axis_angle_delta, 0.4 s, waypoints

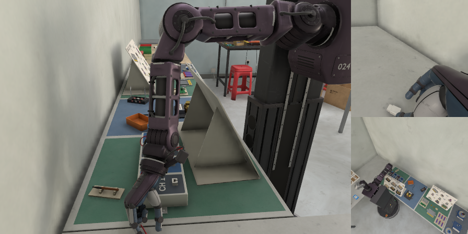R 268 -597 33, 49 16 -86, 33 -94 1, 14, tips 13 21 105, 13 58 106, 5 37 63, -8 34 55, -18 33 50. Base. Camera 638 -637 460, -88 23 -41, 25 97 0

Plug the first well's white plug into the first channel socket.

position: 0.9 0.3 -2.8; rotation: 0.63 -0.10 -0.77 0.7; gripper: 1.4; thumb: 0.0 0.0 0.0; index: 0.0 0.0 0.0; middle: 0.0 0.0 0.0; ring: 0.0 0.0 0.0; little: 0.0 0.0 -0.1
